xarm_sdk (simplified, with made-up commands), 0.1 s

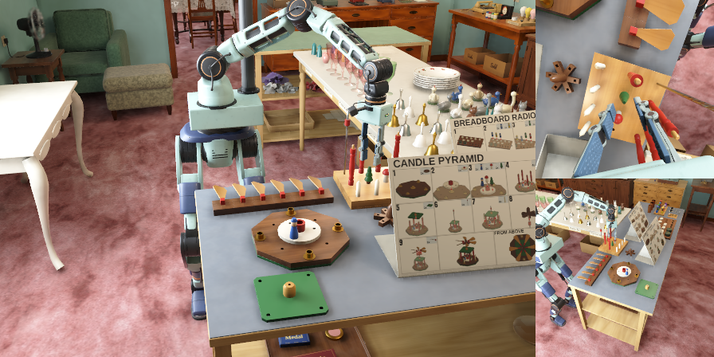R 425 462 127, 0 0 -100, -86 -51 0, 42. Base. Camera 1815 -101 794, -88 14 -45, 17 99 -2
arm.set_servo_cartesian([424.6, 461.7, 127.5, 179.9, 0.0, -59.6])
arm.set_gripper_position(259)
base.move(0.0, 0.0, 0.0)

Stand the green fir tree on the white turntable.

arm.set_servo_cartesian([425.2, 462.5, 120.5, 179.9, 0.0, -59.6])
base.move(0.0, -0.2, 0.0)
